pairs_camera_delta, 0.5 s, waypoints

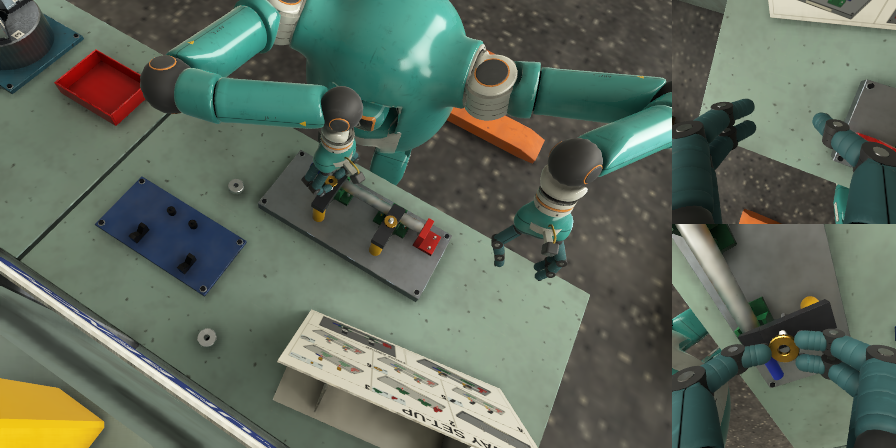R -11 -89 922, -8 42 90, -78 54 -32, 20, tips 0 -20 130, 12 17 131, -12 18 130. L 346 76 811, -5 72 69, -96 -22 16, 55, tips 0 37 146, 12 -36 147, -12 -35 146. Camera 1766, 9 -42 -90

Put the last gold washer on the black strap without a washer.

R: position x=+0 y=+6 z=+10 rotation rx=-0.1 ry=+0.0 rz=+0.0 grip=-15 thumb thumb_x=+0 thumb_y=+5 thumb_z=-2 index index_x=+0 index_y=-4 index_z=-2 middle middle_x=+0 middle_y=-4 middle_z=-2 | L: position x=+0 y=+0 z=+0 grip=+1 thumb thumb_x=+0 thumb_y=+0 thumb_z=+0 index index_x=+0 index_y=+0 index_z=+0 middle middle_x=+0 middle_y=+0 middle_z=+0
